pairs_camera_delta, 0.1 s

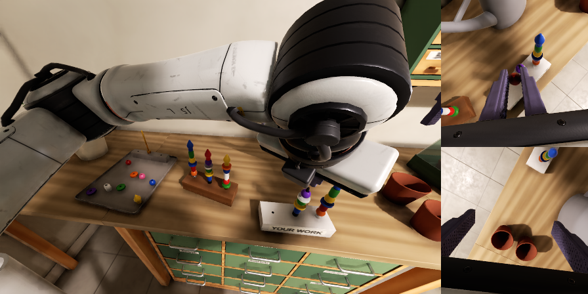R 418 -16 224, 0 82 57, -24 -56 80, 128. L 177 59 301, 43 40 81, 70 42 -58, 20. Base. Head 6 35. Camera 443, 0 -82 -57

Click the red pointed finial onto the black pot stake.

R: position x=-1 y=+0 z=+0 | L: position x=+10 y=+19 z=+10 rotation rx=-0.1 ry=+1.1 rz=+0.0 grip=-20 | base forward=+0 left=+0 turn_left=+0.0
